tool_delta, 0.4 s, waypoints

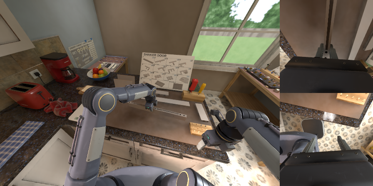R 317 473 163, -2 100 0, 100 2 6, 75. L 93 576 472, 17 98 14, 37 -19 91, 19. Base. Head -2 41. Camera 1598, 0 66 75, 100 0 0

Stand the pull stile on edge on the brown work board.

R495503499499500501500 L510513522520513482482 B500500500
